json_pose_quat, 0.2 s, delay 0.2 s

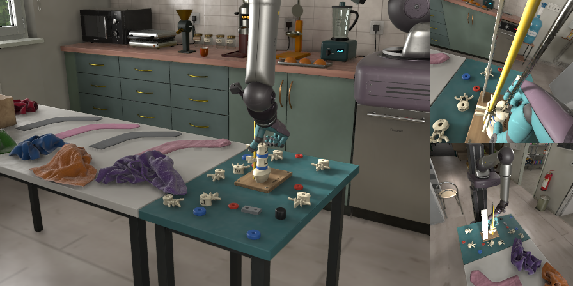R 440 -84 105, 33 -12 -94, -32 -95 0, 29, tips 16 16 107, 16 78 108, 6 43 73, -10 40 62, -21 39 57. Base. Camera -64 1127 561, 45 -83 -32, -88 -47 -1
{"arm": {"position": [0.440, -0.084, 0.105], "rotation": [0.031, 0.971, -0.160, 0.176], "gripper": 0.029, "thumb": [0.016, 0.016, 0.107], "index": [0.016, 0.078, 0.108], "middle": [0.006, 0.043, 0.073], "ring": [-0.010, 0.040, 0.062], "little": [-0.021, 0.039, 0.057]}, "base": [0.000, 0.000, 0.000]}

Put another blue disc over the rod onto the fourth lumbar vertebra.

{"arm": {"position": [0.424, -0.066, 0.105], "thumb": [0.016, 0.015, 0.107], "index": [0.016, 0.079, 0.107], "ring": [-0.010, 0.040, 0.065], "little": [-0.021, 0.039, 0.059]}}
